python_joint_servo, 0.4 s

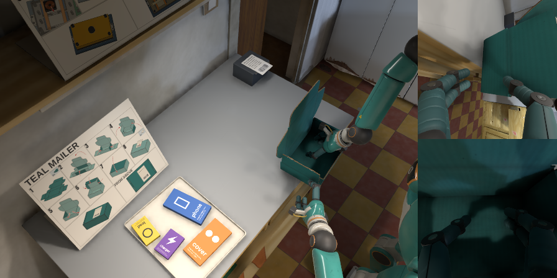R joints 133 24 -133 112 60 -45 -143, 493 -41 863, 54 -4 -84, 5 -100 8, 58, tips 0 -38 146, 12 37 146, -12 38 147. L joints 15 72 -30 131 -135 14 -4, 411 154 884, 59 -71 -38, 3 -45 89, 58, tips 0 37 145, 12 -38 147, -12 -39 146. Torso joints 457. Base. Camera 249 835 2008, 40 -45 -80, -76 -65 -1
right.servo_j([2.330, 0.415, -2.318, 1.957, 1.041, -0.782, -2.492])
right.gripper.move(0.058)
right.move_thumb(0.000, -0.038, 0.146)
right.move_index(0.012, 0.037, 0.146)
right.move_middle(-0.012, 0.038, 0.147)
left.servo_j([0.265, 1.248, -0.525, 2.287, -2.359, 0.248, -0.067])
left.gripper.move(0.058)
left.move_thumb(0.000, 0.037, 0.145)
left.move_index(0.012, -0.038, 0.147)
left.move_middle(-0.012, -0.039, 0.146)
torso.move(0.457)
base.move(0.000, 0.000, 0.000)

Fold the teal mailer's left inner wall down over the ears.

right.servo_j([2.312, 0.401, -2.325, 1.939, 1.045, -0.778, -2.497])
right.gripper.move(0.068)
right.move_thumb(0.000, -0.047, 0.146)
right.move_index(0.012, 0.038, 0.146)
right.move_middle(-0.012, 0.041, 0.147)
left.servo_j([0.372, 1.307, -0.492, 2.369, -2.304, 0.424, -0.014])
left.gripper.move(0.063)
left.move_thumb(0.000, 0.043, 0.146)
left.move_middle(-0.012, -0.038, 0.146)
torso.move(0.456)
